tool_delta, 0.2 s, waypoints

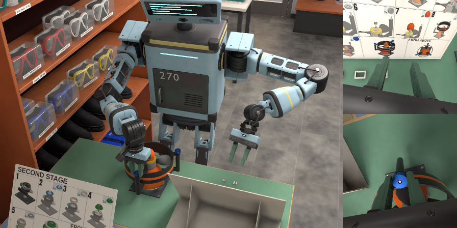R -146 1088 1211, 0 100 0, -93 0 38, 24. L 249 1060 1239, -36 74 -57, -85 -1 52, 38. Base. Camera 1259, 0 56 83, 100 1 0

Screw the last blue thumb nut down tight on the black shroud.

R500500500500500506476 L499499500500500499500 B500500500
